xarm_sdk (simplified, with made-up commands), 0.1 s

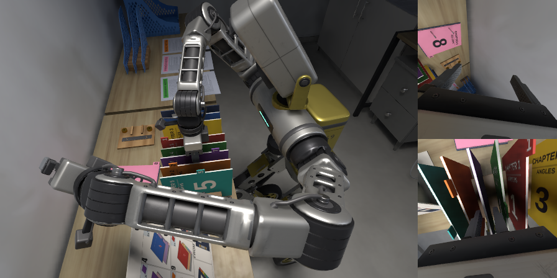R 345 35 146, 0 0 -100, -12 -99 0, 26. L 600 164 331, 53 -69 -49, 64 -6 77, 110. Base. Camera 382 503 728, -12 -67 -74, -97 23 -5
right.set_servo_cartesian([345.0, 35.4, 146.0, -180.0, 0.0, -6.6])
right.set_gripper_position(198)
left.set_servo_cartesian([599.9, 163.6, 330.8, 122.5, 24.4, 52.0])
left.set_gripper_position(850)
base.move(0.0, 0.0, 0.0)

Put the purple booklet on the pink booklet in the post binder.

right.set_servo_cartesian([345.0, 35.5, 146.0, -180.0, -0.1, -6.7])
right.set_gripper_position(0)
left.set_servo_cartesian([599.9, 163.6, 330.7, 122.5, 24.3, 51.9])
base.move(-0.2, -0.1, 0.0)
